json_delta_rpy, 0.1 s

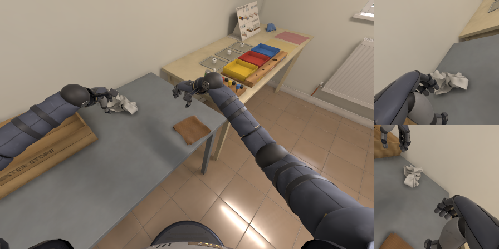R 664 28 163, 17 17 -97, 69 69 24, 59, tips 15 10 124, 21 84 125, 4 84 125, -13 85 122, -28 87 109. L 623 357 168, 20 4 -98, -96 -21 -20, 51, tips 15 -14 124, 21 -80 125, 4 -81 125, -13 -81 122, -28 -83 109. Base. Head 0 50. Camera 127 0 626, 64 0 -77, 0 -100 0

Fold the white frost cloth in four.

{"left": {"position": {"x": 10.7, "y": 8.3, "z": -0.2}, "rotation": {"roll": 0.3, "pitch": -1.0, "yaw": -2.6}, "grip": 0.43}}
